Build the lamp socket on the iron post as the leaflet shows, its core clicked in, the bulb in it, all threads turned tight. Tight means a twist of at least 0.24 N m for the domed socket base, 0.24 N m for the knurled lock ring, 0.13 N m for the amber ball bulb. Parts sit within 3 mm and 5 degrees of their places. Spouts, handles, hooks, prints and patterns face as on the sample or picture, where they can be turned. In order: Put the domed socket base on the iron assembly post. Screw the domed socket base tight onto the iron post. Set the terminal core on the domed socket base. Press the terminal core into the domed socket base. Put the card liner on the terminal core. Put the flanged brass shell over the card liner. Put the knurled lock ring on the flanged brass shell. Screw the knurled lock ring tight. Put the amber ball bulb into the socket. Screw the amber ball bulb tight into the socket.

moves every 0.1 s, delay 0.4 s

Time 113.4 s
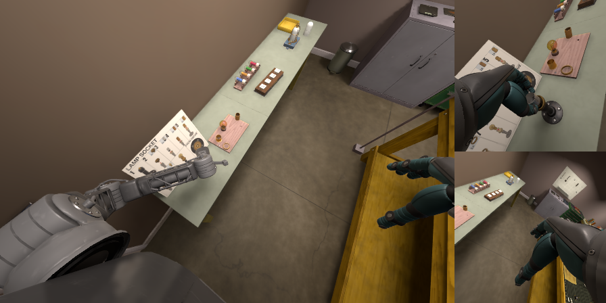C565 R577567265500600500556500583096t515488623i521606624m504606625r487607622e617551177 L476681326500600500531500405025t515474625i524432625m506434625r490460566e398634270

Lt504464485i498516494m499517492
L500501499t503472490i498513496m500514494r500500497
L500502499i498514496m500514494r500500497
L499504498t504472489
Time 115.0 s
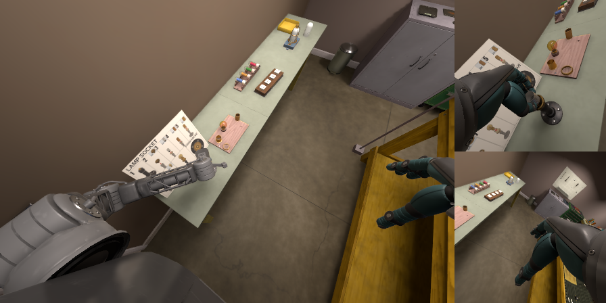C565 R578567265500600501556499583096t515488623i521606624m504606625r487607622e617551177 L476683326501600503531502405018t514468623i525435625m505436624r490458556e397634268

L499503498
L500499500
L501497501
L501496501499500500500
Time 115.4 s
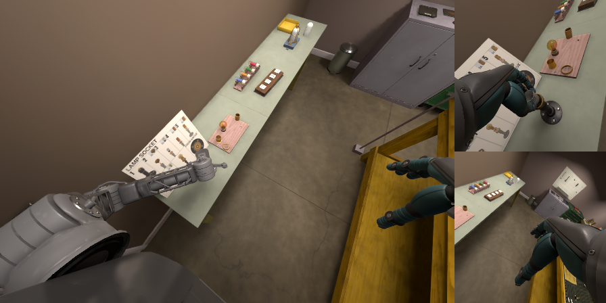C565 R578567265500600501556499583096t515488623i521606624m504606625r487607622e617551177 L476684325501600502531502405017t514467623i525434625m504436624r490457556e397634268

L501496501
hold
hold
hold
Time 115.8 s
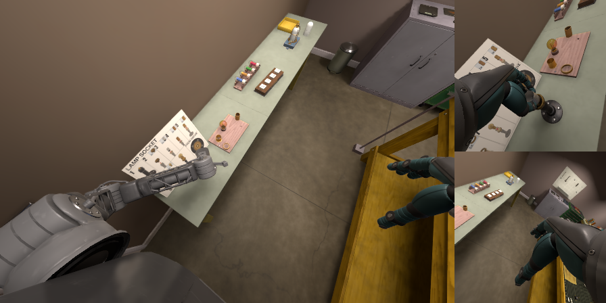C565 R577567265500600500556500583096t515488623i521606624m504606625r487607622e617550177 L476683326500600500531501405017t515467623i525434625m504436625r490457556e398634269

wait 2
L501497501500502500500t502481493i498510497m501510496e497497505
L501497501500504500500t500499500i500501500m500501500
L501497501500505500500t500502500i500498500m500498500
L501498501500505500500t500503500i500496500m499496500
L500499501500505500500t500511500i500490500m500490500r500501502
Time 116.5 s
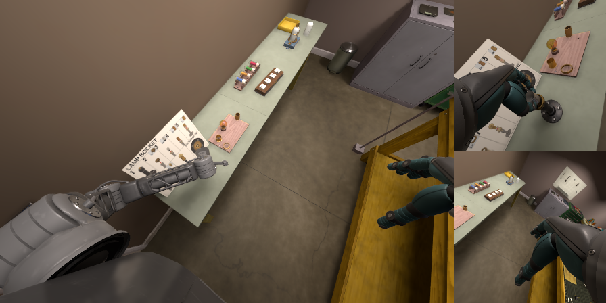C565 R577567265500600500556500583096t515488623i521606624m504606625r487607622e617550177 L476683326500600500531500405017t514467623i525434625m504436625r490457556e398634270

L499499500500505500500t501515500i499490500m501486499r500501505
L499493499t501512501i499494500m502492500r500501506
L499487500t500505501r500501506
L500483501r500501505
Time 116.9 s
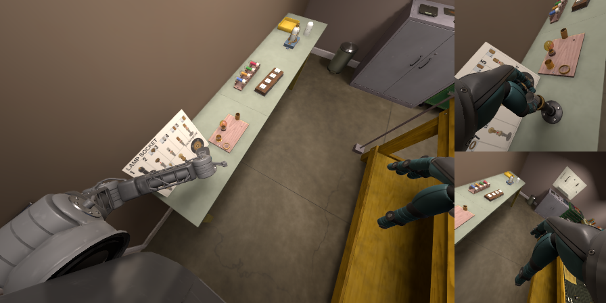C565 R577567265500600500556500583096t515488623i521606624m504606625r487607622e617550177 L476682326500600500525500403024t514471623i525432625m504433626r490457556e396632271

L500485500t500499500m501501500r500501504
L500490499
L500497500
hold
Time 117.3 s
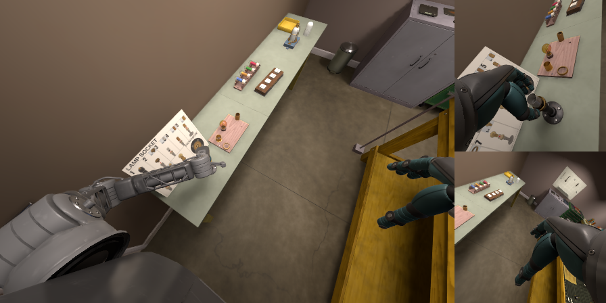C565 R578567265500600500556500583096t515488623i521606624m504606625r487607622e617550177 L476679326500600500521500402048t515485624i524422625m506422625r490459562e394631272

hold
B501500500
B507500500
B518501500
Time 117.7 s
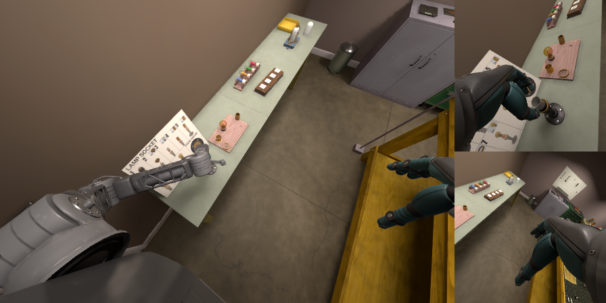C565 R578567265500600500556500583096t515488623i521606624m504606625r487607622e617550177 L476674326500600500521500402046t515484624i524422625m506423625r490460566e394631273

B532502500
B544502500
B554502499
B560502499
B565502499
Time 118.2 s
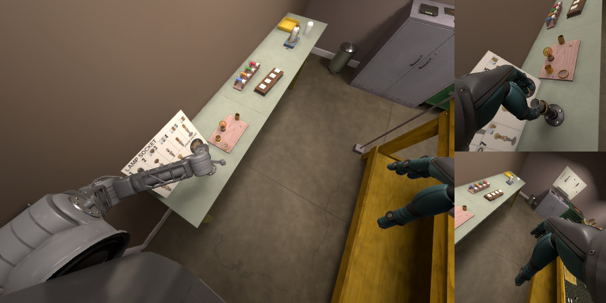C565 R577567265500600500556500583096t515488623i521606624m504606625r487607622e617550177 L476675326500600500521500402046t515484624i524422625m506423625r490460566e394631273

B566503500
B564503500
B559503500
B552502499
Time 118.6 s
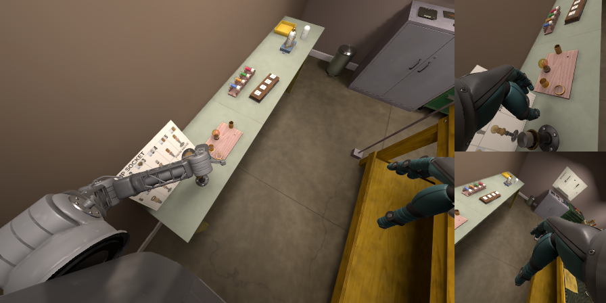C565 R577567265500600501556500583096t515488623i521606624m504606625r487607622e619550180 L476674326500600500521500402046t515484624i524422625m506423625r490460566e396631276

B543502499
B531501500
B518501500
hold
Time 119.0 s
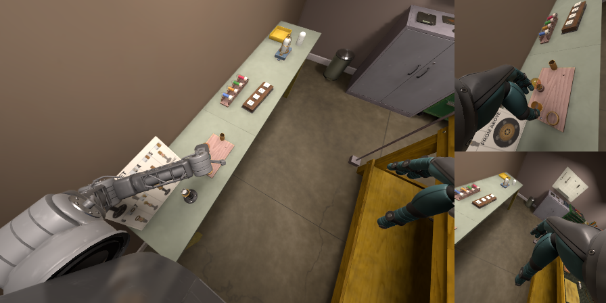C565 R578567265500600500556500583096t515488623i521606624m504606625r487607622e618551179 L476674326500600500521500402046t515484624i524422625m506423625r490460566e396631275

hold
hold
hold
hold
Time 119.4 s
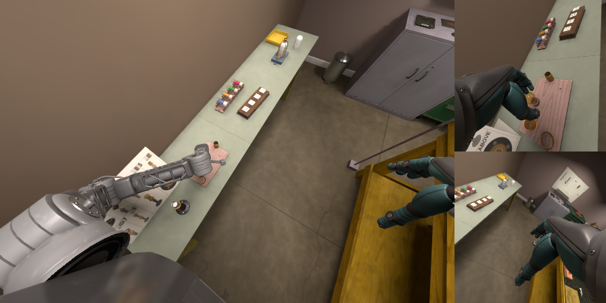C565 R578567265500600500556500583096t515488623i521606624m504606625r487607622e617551177 L476674326500600500521500402046t515484624i524422625m506423625r490460566e394631273

hold
L502505510500498500500
L503510523500495500500
L506515537500493500500
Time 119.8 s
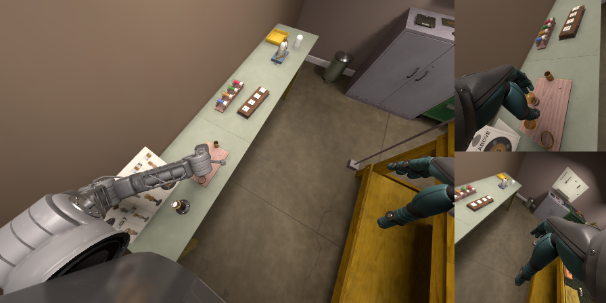C565 R578567265500600500556500583096t515488623i521606624m504606625r487607622e617550177 L476674326500600500521500402046t515484624i524422625m506423625r490460566e394631273

L508519546500491500500
L509521551500490500500
L509522552500490500500e535504520
L508523551500490500500e536501521
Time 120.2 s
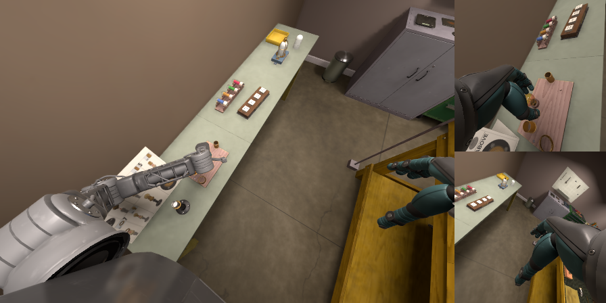C565 R578567265500600500556500583096t515488623i521606624m504606625r487607622e617550177 L477677332500600500526500403046t515484624i524422625m506423625r490460566e400633275

L507523547501490500500e536500519
L506522533501493500500
L503520518501496500500
L500512507
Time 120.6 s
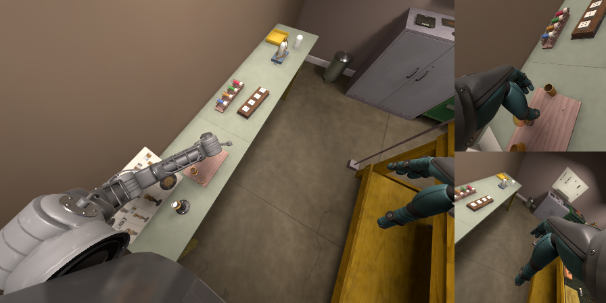C565 R578567265500600500556500583096t515488623i521606624m504606625r487607622e617550177 L480685351499600500538500407046t515484624i524422625m506423625r490460566e411635281

L500505502
hold
hold
hold
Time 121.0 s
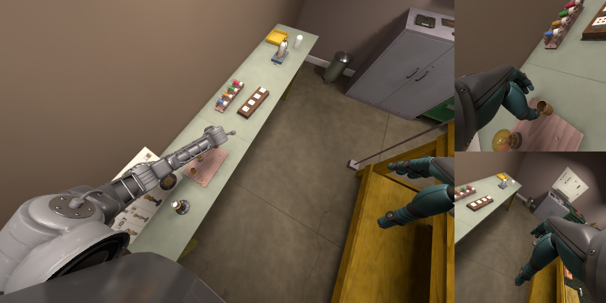C565 R577567265500600500556500583096t515488623i521606624m504606625r487607622e617550177 L482695366499600500548500412046t515484624i524422625m506423625r490460566e424635287

hold
L499500499
hold
hold
hold
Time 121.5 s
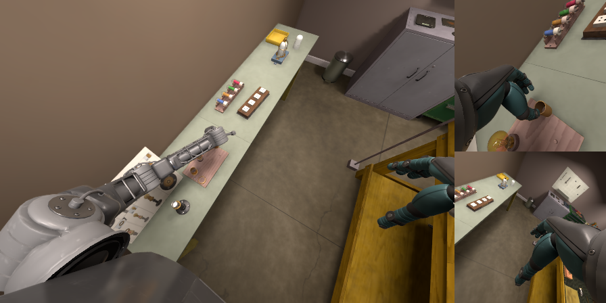C565 R577567265500600500556500583096t515488623i521606624m504606625r487607622e617550177 L482695367499600501547501412046t515484624i524422625m506423625r490460566e424635287

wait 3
L503506497
L506512494
L506517493
L504518495
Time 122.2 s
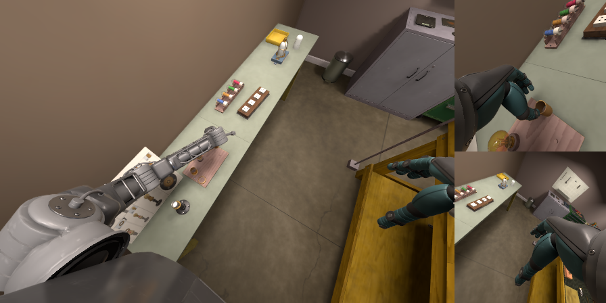C565 R578567265500600500556500583096t515488623i521606624m504606625r487607622e617550177 L482695366499600501547501412046t515484624i524422625m506423625r490460566e423635287

L502516497
L501512499
L500507500
hold
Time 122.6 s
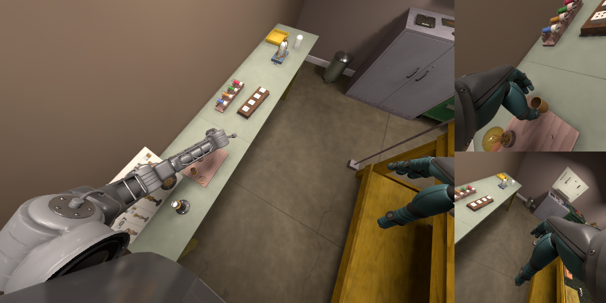C565 R578567265500600500556500583096t515488623i521606624m504606625r487607622e617550177 L484700365499600501548501412046t515484624i524422625m506423625r490460566e426636285

hold
hold
Lt500495500i499505500m500505500
hold
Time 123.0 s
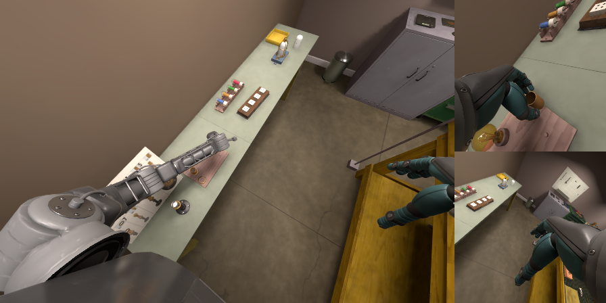C565 R577567265500600500556500583096t515488623i521606624m504606625r487607622e617550177 L484705364499600501548501412046t515484624i524422625m506423625r490460566e427636285

Li500505500m500505500
Lt500496500i500505500m500505500
Lt500496500i500505500m500505500
Lt500496500i500505500m500505500
Lt500496500i500505500m500505500
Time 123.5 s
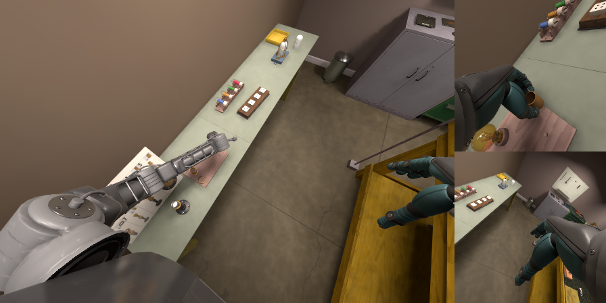C565 R577567265500600500556500583096t515488623i521606624m504606625r487607622e617550177 L484705364499600501547501412037t515479624i524427625m506428625r490460566e427636285

Lt500496500i500505500m500505500
Lt500499500i500501500m500501500
Lt500494499i500502499m500502499r500500499
Lt501491498i499503499m500503498r500500497
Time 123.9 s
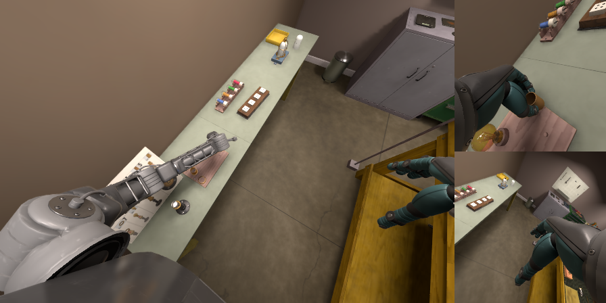C565 R578567265500600500556500583096t515488623i521606624m504606625r487607622e617550177 L484705364499600501547501412028t515476624i524433626m506433626r490460566e427636285

Lt501490498i499505499m500505498
L500495500t501491498r500500497
L500485500r500500497
L498474496500501500500
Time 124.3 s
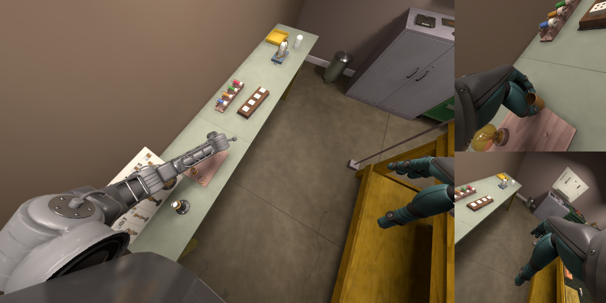C565 R578567265500600500556500583096t515488623i521606624m504606625r487607622e617550177 L484705364499600501547501412027t515476625i524434626m507434626r490460565e427636285

L496466487500503500500r500500497e478498498
L493462475500505500500e470497494
L491461466499507500500e465497490
L489462460499508500500r500499499e464496487
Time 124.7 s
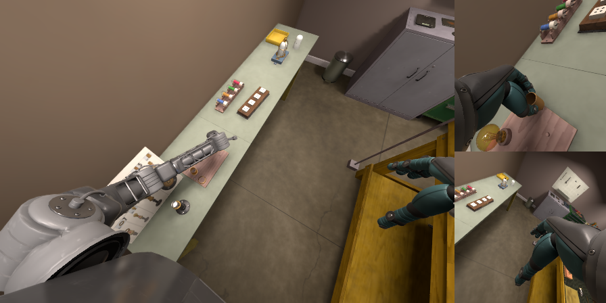C565 R578567265500600500556500583096t515488623i521606624m504606625r487607622e617550177 L484701364499600501547501412025t515475624i524434626m507435625r490460561e426636285

L488463457500509500500e464494487
L489464457500509500500e466492488
L489465457500509500500r500499499e469491490
L491469463499508500500
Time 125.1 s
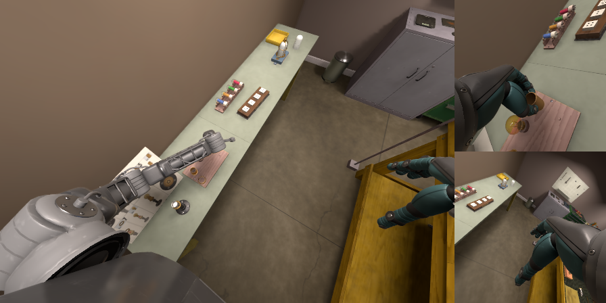C565 R578567265500600500556500583096t515488623i521606624m504606625r487607622e617550177 L481685352500600500540500408025t515475624i524434626m507435625r490460559e415635282

L493476471499506500500
L496485483
L498494493500501501500
hold
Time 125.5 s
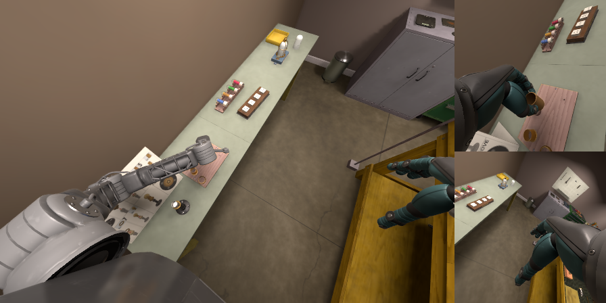C565 R577567265500600500556500583096t515488623i521606624m504606625r487607622e617550177 L476668332500600501526501404025t515475624i524434626m507435625r490458558e398631276

hold
hold
hold
B497499500
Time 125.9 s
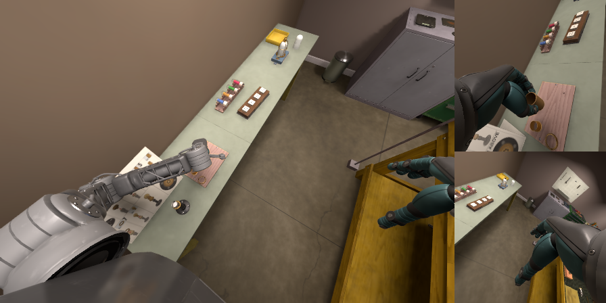C565 R578567265500600500556500583096t515488623i521606624m504606625r487607622e617550177 L475664328500600501523501403025t515475624i524434626m507435625r490458557e395630275

B488499500
B476499500
B463499501
B452498501
B444497501
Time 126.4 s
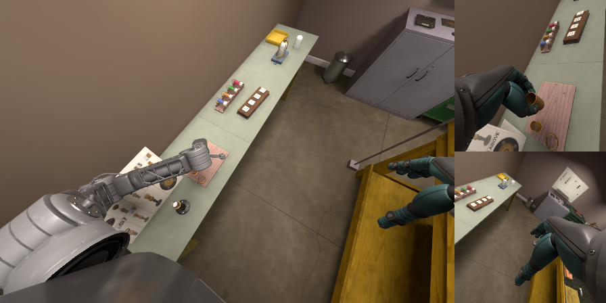C565 R578567265500600501556499583096t515488623i521606624m504606625r487607622e617551177 L476665328500600500524501403025t515475624i524434626m507435625r490458557e395630275

B438497501
L500500499 B434497502
B433497502
B435498501
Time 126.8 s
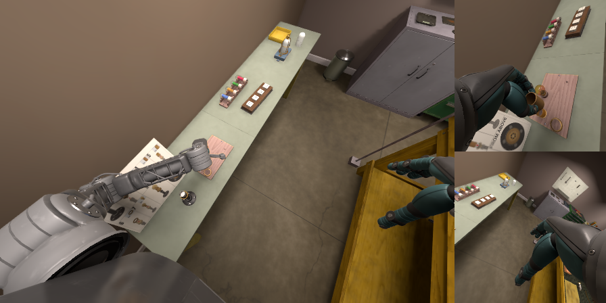C565 R578567265500600500556500583096t515488623i521606624m504606625r487607622e617550177 L475665328499600500524500403025t515475624i524434626m507435625r490458557e395630275

B440498501
B448498501
B457498501
B468499500
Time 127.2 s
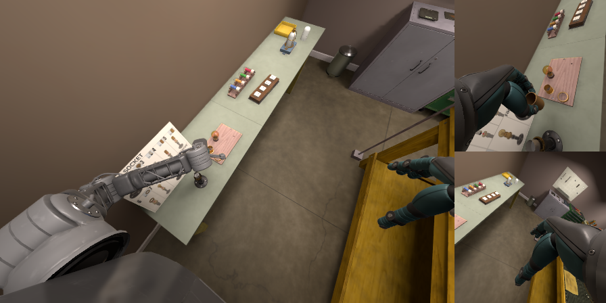C565 R577567265500600500556500583096t515488623i521606624m504606625r487607622e619550180 L475665327499600500524500403025t515475624i524434626m507435625r490458557e397630278

B480499500
hold
hold
hold
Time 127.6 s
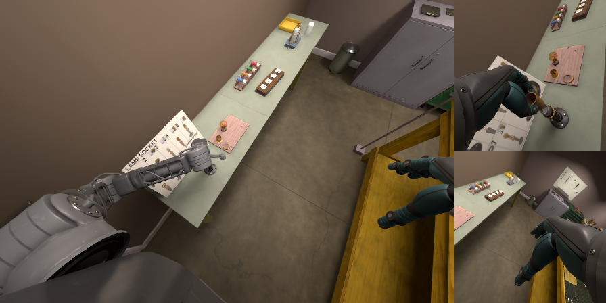C565 R577567265500600500556500583096t515488623i521606624m504606625r487607622e618550179 L475665327499600500524500403025t515475624i524434626m507435625r490458557e396630277

hold
hold
hold
L501500501
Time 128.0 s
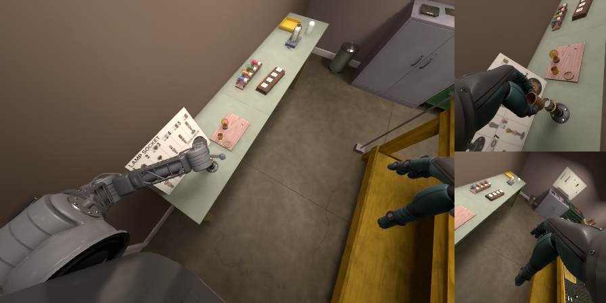C565 R578567265500600501556499583096t515488623i521606624m504606625r487607622e617550177 L475665328499600501524501403025t515475624i524434626m507435625r490458557e395630275

L504501504
L507503507500501500500
L506507505
L502510502
L500508500
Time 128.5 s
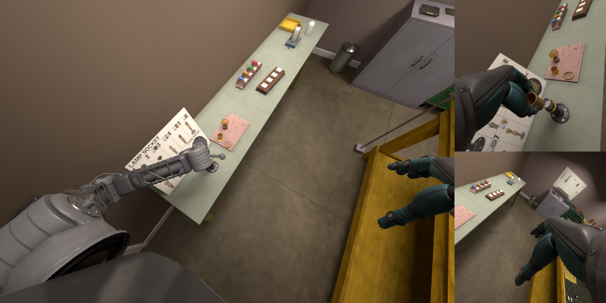C565 R578567265500600500556500583096t515488623i521606624m504606625r487607622e617550177 L475665328499600500524501403025t515475624i524434626m507435625r490458557e395630275

hold
hold
hold
hold
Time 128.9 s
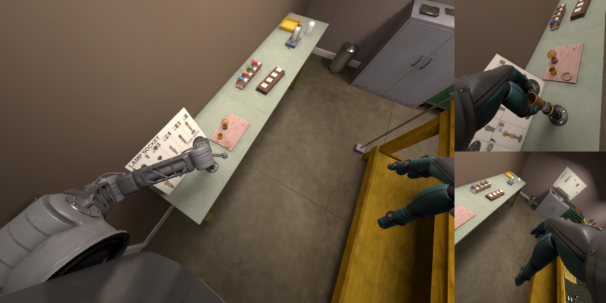C565 R578567265500600500556500583096t515488623i521606624m504606625r487607622e617550177 L477667330499600500523500403025t515475624i524434626m507435625r490458557e397631276

hold
L500500501
hold
hold
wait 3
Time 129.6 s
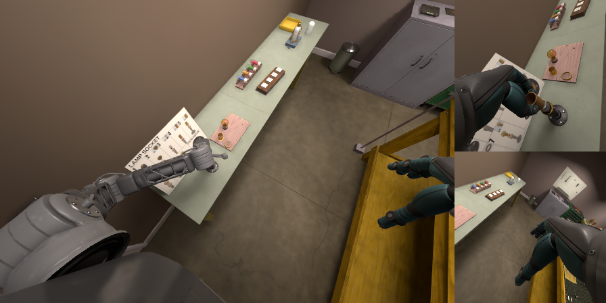C565 R577567265500600500556500583096t515488623i521606624m504606625r487607622e617550177 L477668330499600500523501403025t515475624i524434626m507435625r490458557e397631275

hold
L502502500500500499500
L504503499501500497500
L503504499
L500503500
L499503502
L499503501
L500504500
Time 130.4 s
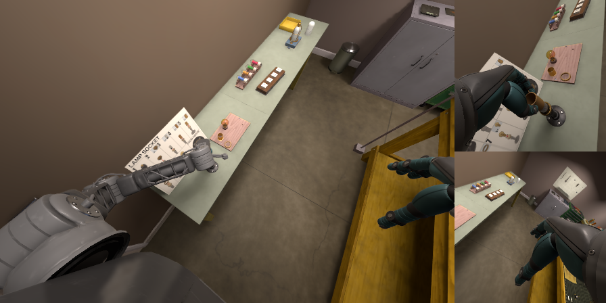C565 R578567265500600500556500583096t515488623i521606624m504606625r487607622e617550177 L479669330502600501523501403025t515475624i524434626m507435625r490458557e397632275

L500504500
hold
L500501500
hold
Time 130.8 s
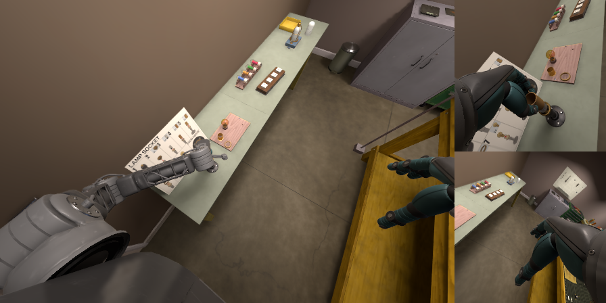C565 R578567265500600500556500583096t515488623i521606624m504606625r487607622e617550177 L478670330502600501523501403025t515475624i524434626m507435625r490458557e397632274

hold
L500504500
L500509499
L500513499t502492498m499504499
L500513500
L500512500
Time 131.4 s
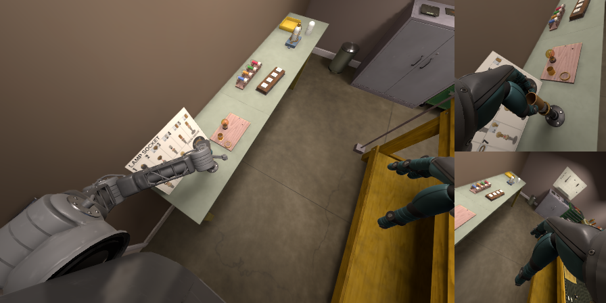C565 R578567265500600500556500583096t515488623i521606624m504606625r487607622e617550177 L478671330502600501523501403025t515475624i524434626m507435625r490458557e397632274

L500511500
L500509500
L500506500
L500504500t500492499
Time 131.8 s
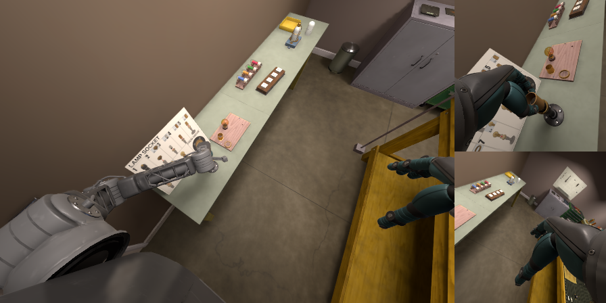C565 R578567265500600500556500583096t515488623i521606624m504606625r487607622e617550177 L478676330502600501523501403025t516475624i524434626m506435625r490458557e397632273

L500503500
hold
hold
hold
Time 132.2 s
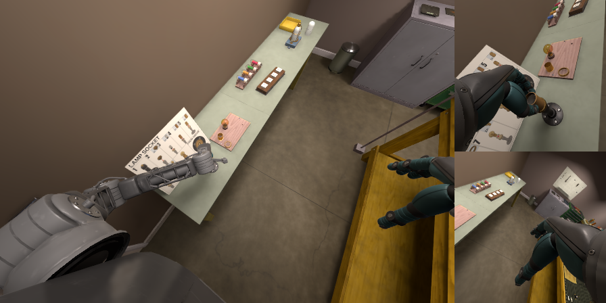C565 R577567265500600500556500583096t515488623i521606624m504606625r487607622e617550177 L478680330502600501523501403025t516475624i524434626m506435625r490458557e397633272

L500500500500502500500t500496499i500502499m500501499
L500500500500504500500t500500499i500501500m500501500
L500500500500505500500t500502500i500498500m500498500e494495505
L500500500500505500500t500504500i500496500m500496500
L500500501501505500500t500510500i500488500m500488500r500501502
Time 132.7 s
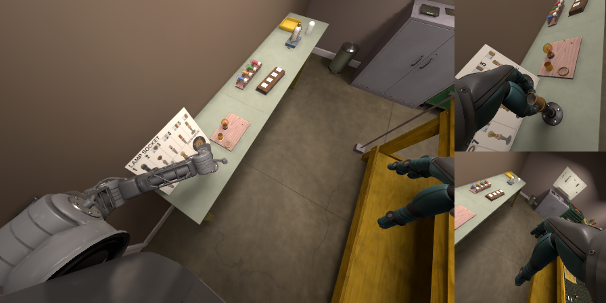C565 R577567265500600500556500583096t515488623i521606624m504606625r487607622e617550177 L478680330502600501523501403026t515475625i524434626m506435625r490458557e397633272

L500498500500504500500t500510500i500487500m500487500r500501505
L500490500500503500500t500506500i500491500m500491500r500501506
L500480501500501500500i500497500r500501505
L502470507500499500500r500501504
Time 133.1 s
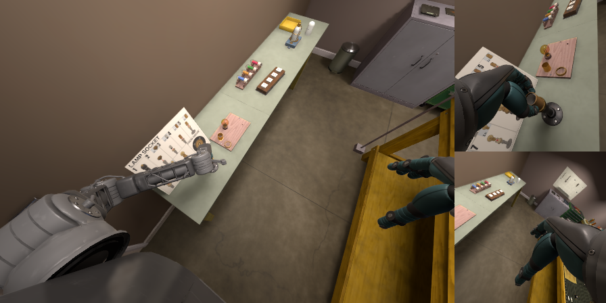C565 R578567265500600500556500583096t515488623i521606624m504606625r487607622e617550177 L478680330502600501516501401030t515478624i524432626m506433625r490458557e395631273

L504467515500496500500r500500502
L507484529500494500500
L510507540499492501500t500499500e528506517
L511522544499491501500e532507517
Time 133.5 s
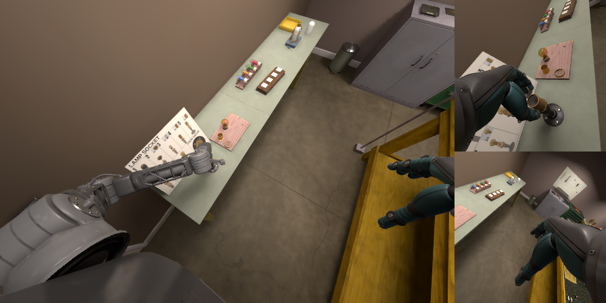C565 R577567265500600500556500583096t515488623i521606624m504606625r487607622e617550177 L478676330502600502512501401051t515486624i524420626m506420626r490460564e394630274

L511526544500491501500e533506515
L510528542500491500500
L511528542500491500500
L511528542500491500500
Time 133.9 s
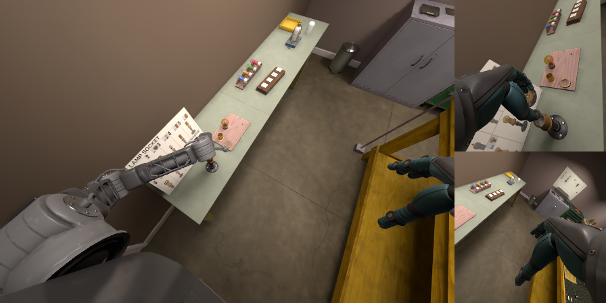C565 R577567265500600500556500583096t515488623i521606624m504606625r487607622e617550177 L481670341501600501520501402051t515486624i524420626m506420626r490460566e401631280

L511528542500491501500
L511528541500491501500
L510527537500492500500
L507524525501495500500
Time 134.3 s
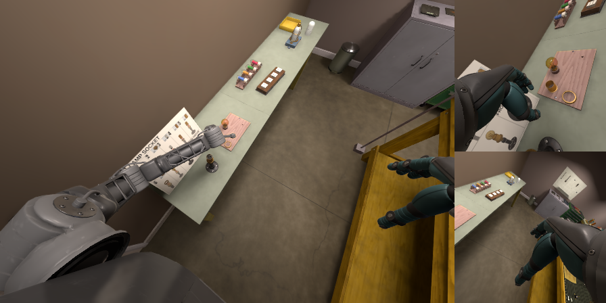C565 R577567265500600500556500583096t515488623i521606624m504606625r487607622e617550177 L485681360500600500533500406050t515486624i524420626m506420626r490460566e416634286

L503520513501497500500
L500513504
hold
hold
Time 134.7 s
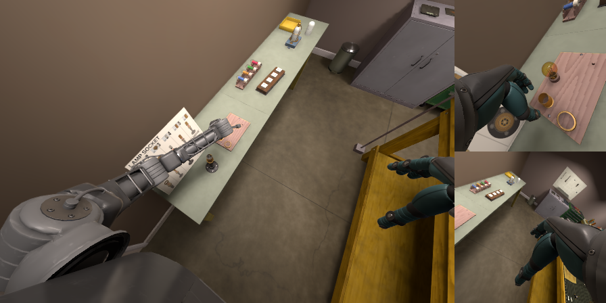C565 R578567265500600500556500583096t515488623i521606624m504606625r487607622e617550177 L489694378500600499546500411050t515486624i524420626m506420626r490460566e436631294

hold
hold
L500500500
hold
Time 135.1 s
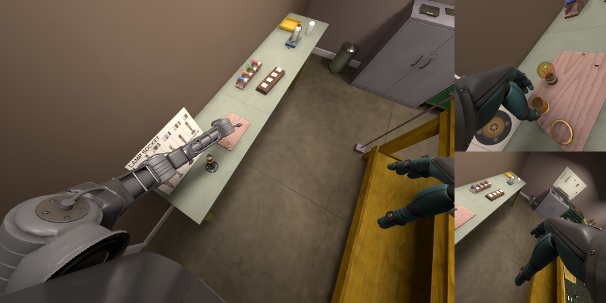C565 R577567265500600500556500583096t515488623i521606624m504606625r487607622e617550177 L490698381500600500547500412050t515486624i524420626m506420626r490460566e439631295

hold
L500507499
L501513499
L501517498
L501516499
L500514500
L500511500
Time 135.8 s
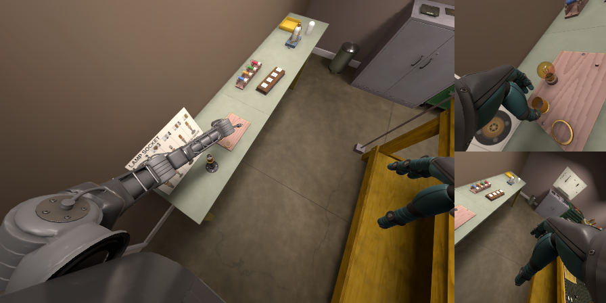C565 R577567265500600500556500583096t515488623i521606624m504606625r487607622e617550177 L490699380500600500547500412050t515486624i524420626m506420626r490460566e439631294

hold
hold
L500500500
hold
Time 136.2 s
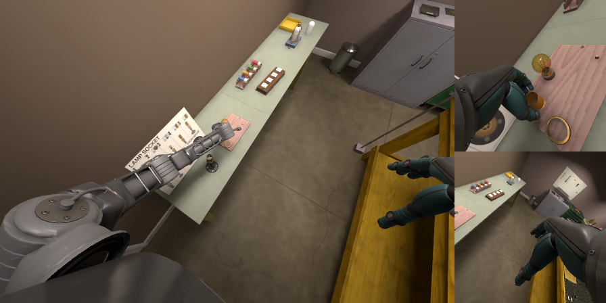C565 R578567265500600500556500583096t515488623i521606624m504606625r487607622e617550177 L490706380500600500547500412050t515486624i524420626m506420626r490460566e442631294

hold
hold
Lt500495500i500506500m500505500
hold
Lt500495500i500506500m500505500
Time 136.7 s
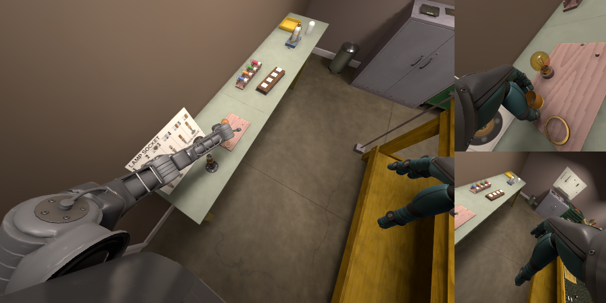C565 R577567265500600500556500583096t515488623i521606624m504606625r487607622e617550177 L490707380500600500547500412050t515486624i524420626m506420626r490460566e442631294

Lt500496500i500507500m500505500
Lt500496500i500507500m501505500
Lt500496500i500507500m501505500
Lt500496500i500507500m500506500
Lt500501500i500502500m500506500
